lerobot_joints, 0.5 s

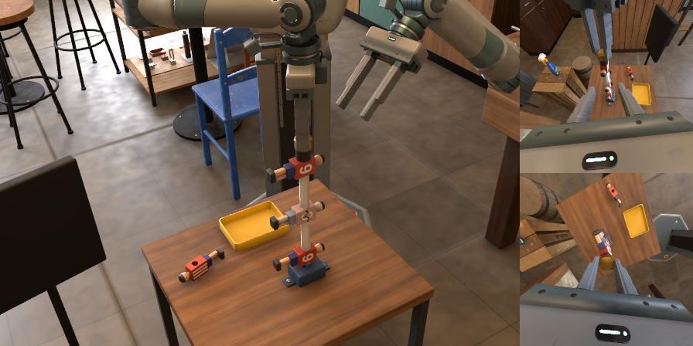R joints 98 13 -88 75 -84 96 159, 677 -16 374, 0 0 -100, -100 10 0, 35. L joints 49 38 -33 130 -116 83 17, 588 95 381, 48 -60 -64, -78 -62 0, 54. Torso joints 767. Base. Camera 1607 -67 978, -81 -3 -59, 1 100 -6
{"right_j1.pos": 97.5, "right_j2.pos": 12.6, "right_j3.pos": -87.7, "right_j4.pos": 75.5, "right_j5.pos": -84.2, "right_j6.pos": 95.7, "right_j7.pos": 159.0, "right_grip.pos": 27, "left_j1.pos": 49.4, "left_j2.pos": 37.6, "left_j3.pos": -33.3, "left_j4.pos": 130.5, "left_j5.pos": -116.1, "left_j6.pos": 83.0, "left_j7.pos": 16.7, "left_grip.pos": 42, "t1.pos": 766.9, "forward.pos": 0.0, "left.pos": 0.0, "turn_left.pos": 0.0}

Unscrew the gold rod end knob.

{"right_j1.pos": 96.5, "right_j2.pos": 12.7, "right_j3.pos": -85.8, "right_j4.pos": 75.8, "right_j5.pos": -85.6, "right_j6.pos": 96.8, "right_j7.pos": 94.3, "right_grip.pos": 0, "left_j1.pos": 49.4, "left_j2.pos": 37.6, "left_j3.pos": -33.3, "left_j4.pos": 130.6, "left_j5.pos": -116.1, "left_j6.pos": 83.0, "left_j7.pos": 16.7, "left_grip.pos": 42, "t1.pos": 766.9, "forward.pos": 0.0, "left.pos": -0.2, "turn_left.pos": 0.0}
